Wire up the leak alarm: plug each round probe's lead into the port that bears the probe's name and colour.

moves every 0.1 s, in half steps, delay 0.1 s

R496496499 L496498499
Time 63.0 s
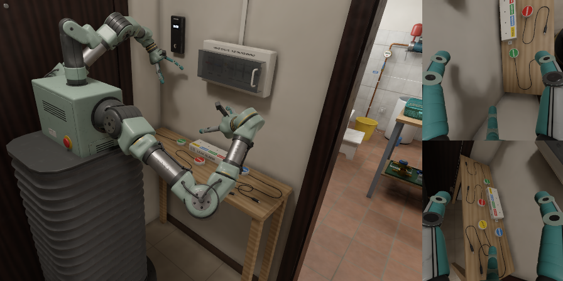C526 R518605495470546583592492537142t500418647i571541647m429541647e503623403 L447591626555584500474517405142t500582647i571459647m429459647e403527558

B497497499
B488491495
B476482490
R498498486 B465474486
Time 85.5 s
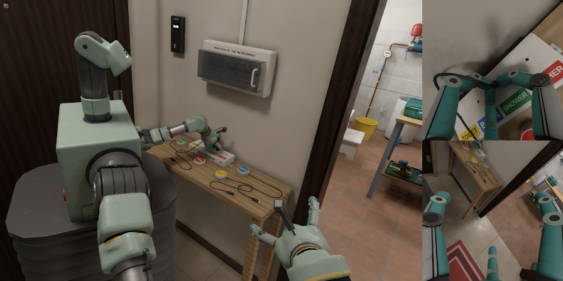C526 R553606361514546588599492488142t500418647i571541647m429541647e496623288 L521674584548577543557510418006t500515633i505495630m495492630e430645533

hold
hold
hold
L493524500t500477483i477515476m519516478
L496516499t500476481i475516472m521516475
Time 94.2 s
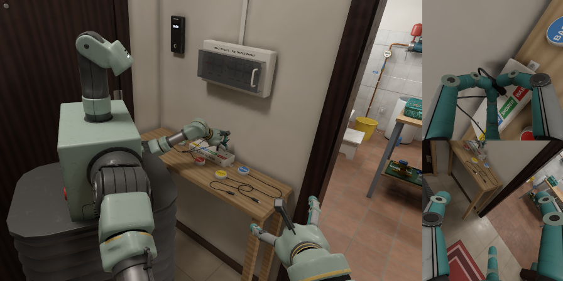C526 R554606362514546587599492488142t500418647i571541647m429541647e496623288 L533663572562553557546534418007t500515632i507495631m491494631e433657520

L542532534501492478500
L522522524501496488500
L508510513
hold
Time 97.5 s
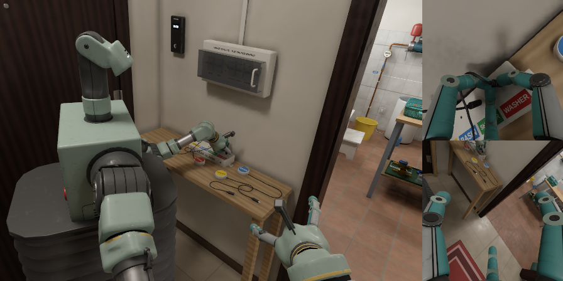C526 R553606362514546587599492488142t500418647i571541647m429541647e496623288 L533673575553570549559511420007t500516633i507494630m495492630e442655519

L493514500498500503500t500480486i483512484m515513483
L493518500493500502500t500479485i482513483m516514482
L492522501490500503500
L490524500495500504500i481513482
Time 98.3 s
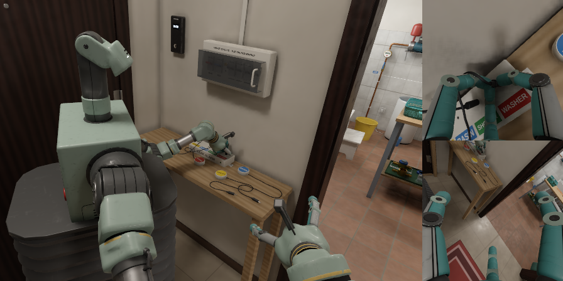C526 R553605362514546587599492488142t500418647i571541647m429541647e496623288 L533674574551571548559511420007t500515633i508494630m496492630e443655518

L493532502492500507500
L493532502492502504500
hold
hold
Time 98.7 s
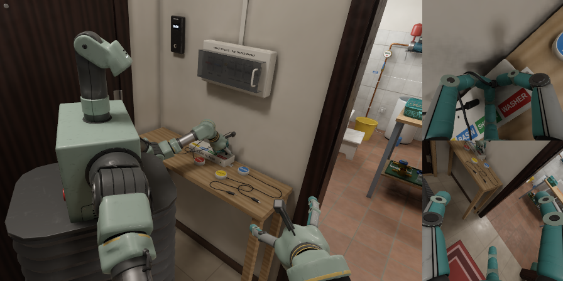C526 R553605361514546587599492488142t500418647i571541647m429541647e496623288 L533674574550574545559509420007t500515633i508494629m496492630e444654519

hold
L494524501t500476482i478514479m518516478
L496514502t500475479i476515475m521516474
L498506503t500481485i483511484m514512483
L498498503499500504500t500495495i498503497m500503497
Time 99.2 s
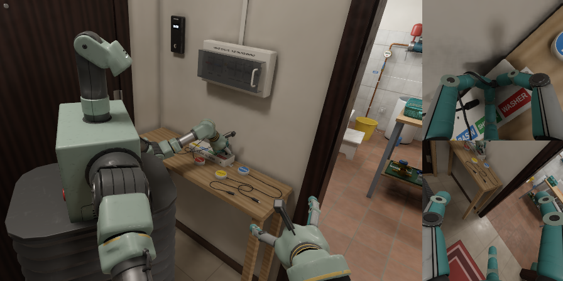C526 R553606362514546587599492488142t500418647i571541647m429541647e496623288 L533674574550574544559509419007t500515633i508494629m496492630e445654519

L498496503t500505499i510496502m488496502
L498494503t500507500i512494504m486495503
L497490500t500507501i514494505m486496504
L494486498t500504500i511494504m493499502
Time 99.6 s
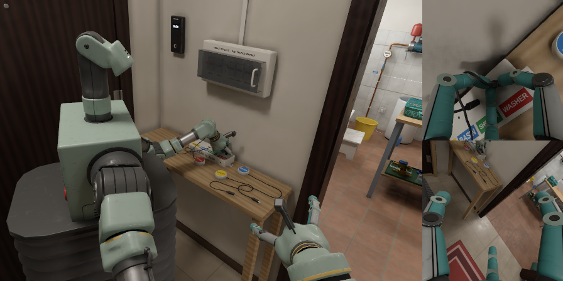C526 R554605362514546587599492488142t500418647i571541647m429541647e496623288 L533674575549575544558510419021t500521633i515491631m486489631e445654519

L490478493t500501500i509496503m496500501
L486470489t500501500i509496502m497500500
L479456482502502501500t500501500m498499500
L473446472502506504500
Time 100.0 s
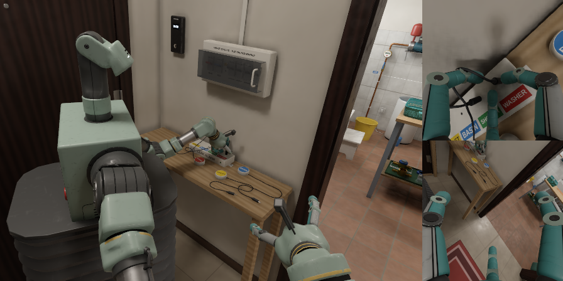C526 R553605362514546587599492488142t500418647i571541647m429541647e496623288 L532671573549575544558510419033t500523633i523487633m480489633e445654519

L472440457506516512500i503498500e498496506
L475440444512530521500i500499500
L484450431519546534500i495502499
L493462422523560542500
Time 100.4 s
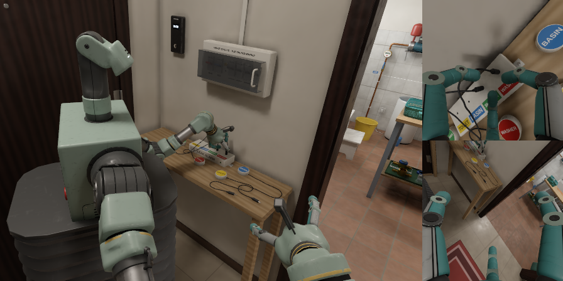C526 R553605362514546587599492488142t500418647i571541647m429541647e496623288 L528661566548577543548518414036t500524633i526485634m479488633e444653520

L504472418526572549500i495503499
L510480417526578552500
L517486418526584552500
L523492420524586551500
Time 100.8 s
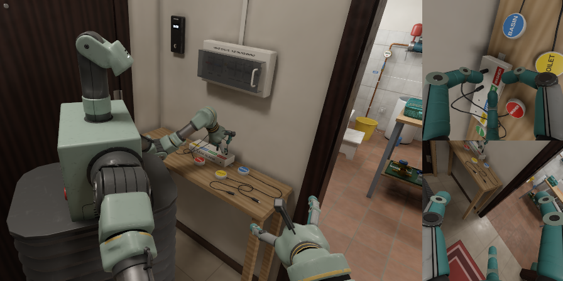C526 R554605362514546587599492488142t500418647i571541647m429541647e496623288 L528657552541583537502539408032t500524633i521488633m479488633e450650521

L532500421521586548500
L538506423520588547500
L544510425516590545500
L545512426516590542500
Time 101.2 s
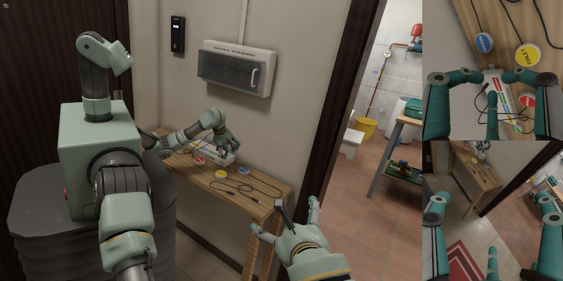C526 R554605362514546587599492488142t500418647i571541647m429541647e496623288 L534658538533590529447543427032t500524633i521488633m479488633e458644521

L546512425513592540500e555456496
L545512424511592538500
L544510425511594536500
L544512425508596533500e560456480
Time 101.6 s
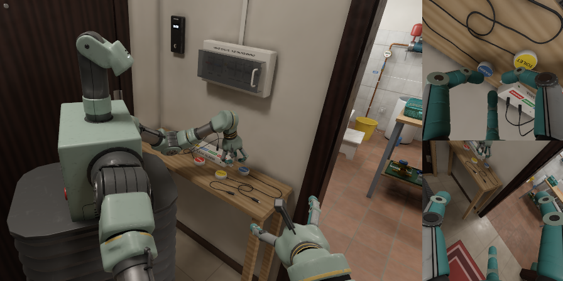C526 R554605362514546587599492488142t500418647i571541647m429541647e496623288 L542661525524595521409530470032t500524633i521488633m479488633e467637519

L545512426506596532500e562460471
L545512426503596530500e564466458
L545514426500598527500e566476442
L544514425498598526500e565478434
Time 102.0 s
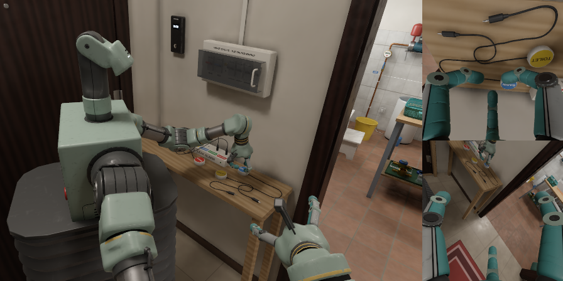C526 R554605362514546587599492488142t500418647i571541647m429541647e496623288 L550663512515598513404512525032t500524633i521488633m479488633e478632513

L542520427496600525500
L540524430496598522500
L536528439494590518500
L531528448492580514500
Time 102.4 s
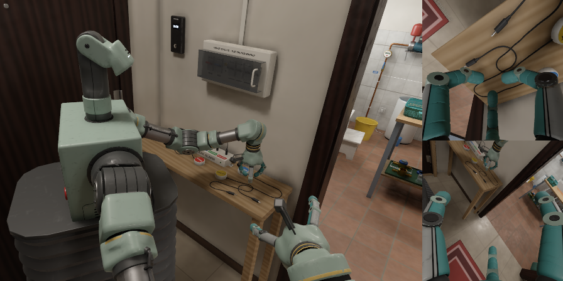C526 R554606362514546587599492488142t500418647i571541647m429541647e496623288 L557667500506600505432500573032t500524633i521488633m479488633e487628502

L522522461493560510500
L512516474495542506500
L505508486498524503500
hold
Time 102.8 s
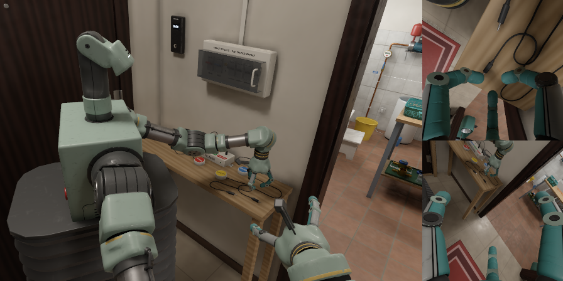C526 R554606362514546587599492488142t500418647i571541647m429541647e496623288 L561672493500600500460500592032t500524633i521488633m479488633e492625496

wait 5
L494496501
hold
hold
L494496501
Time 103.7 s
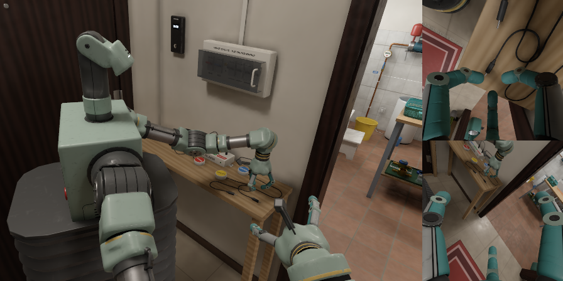C526 R554605362514546587599492488142t500418647i571541647m429541647e496623288 L562672493500600500463500593032t500524633i521488633m479488633e492625496

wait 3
L496510499
L494528501
L494554501
L493572502
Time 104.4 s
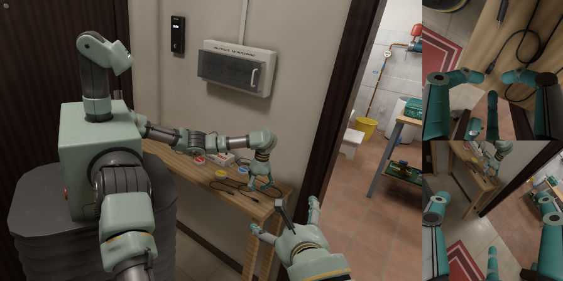C526 R554605362514546587599492488142t500418647i571541647m429541647e496623288 L561675493500600500463500593032t500524633i521488633m479488633e491626496

L494574501
L496562502
L496542502
L496524502
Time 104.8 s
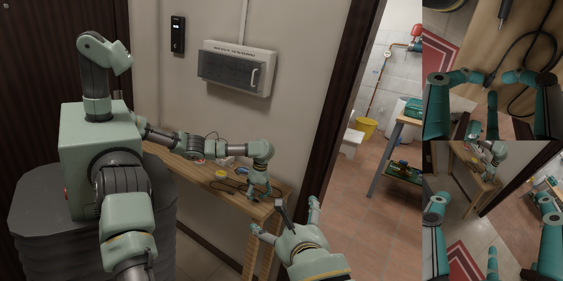C526 R554606362514546587599492488142t500418647i571541647m429541647e496623288 L561687493500600500463500593032t500524633i521488633m479488633e491629494

hold
hold
hold
Lt500497500i496502500m504502500
Lt500496500i495502500
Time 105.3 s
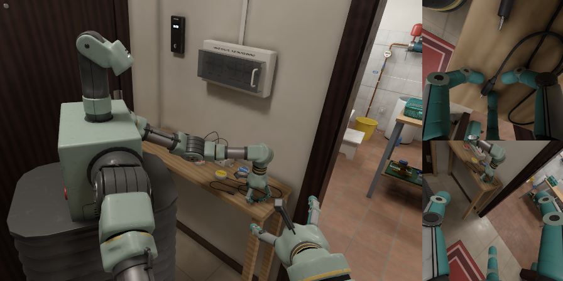C526 R553605362514546587599492488142t500418647i571541647m429541647e496623288 L561689493500600500463500593031t500524633i520489633m480488633e490630493

Lt500496500i495502500m504503500
Lt500496500i496503500m504503500
Lt500496500i496503500m504503500
Lt500496500i496503500m504502500
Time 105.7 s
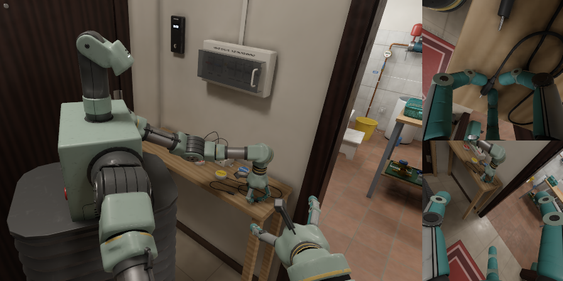C526 R554605362514546587599492488142t500418647i571541647m429541647e496623288 L561689493500600500463500593019t500518633i515492633m485492633e490630493

L496498499t500496500i495502500m505502500
Lt500496500i500499500m500499500
Lt500499499i497501498m503501498
Lt500495497i491504495m508504495
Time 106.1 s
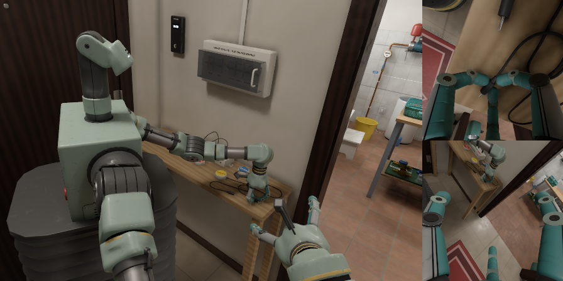C526 R553605362514546587599492488142t500418647i571541647m429541647e496623288 L561689493500600500463500593015t500515633i514492633m486492633e490630493

Lt500492494i487508491m513507491
Lt500491494i486508490m514507491
Li486508490
hold
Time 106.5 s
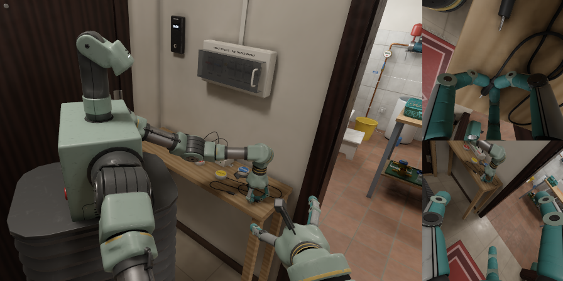C526 R554605362514546587599492488142t500418647i571541647m429541647e496623288 L561689493500600500463500593008t500511630i512492632m490499630e490630493

Lt500495497
Lm510500494
hold
hold
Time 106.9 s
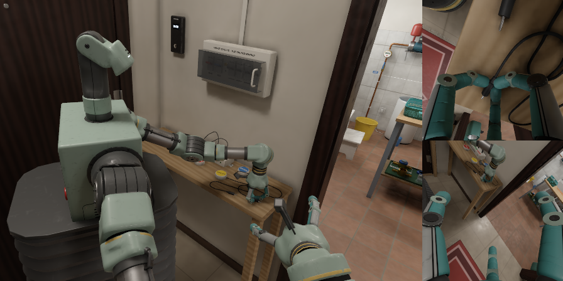C526 R554605362514546587599492488142t500418647i571541647m429541647e496623288 L561689493500600500463500593007t500511630i512492632m490500630e490630493

hold
hold
hold
L496482502500502497500
L499466504501504498500
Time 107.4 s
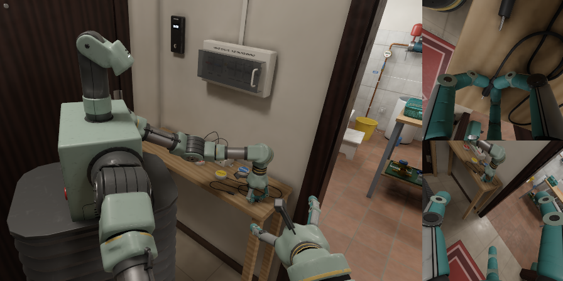C526 R554606362514546587599492488142t500418647i571541647m429541647e496623288 L561689493500600500463500593007t500510630i512492632m490500630e490630494

L506440512505510494500
L513418522510516493500
L521398538518526486500
L523388552523536482500
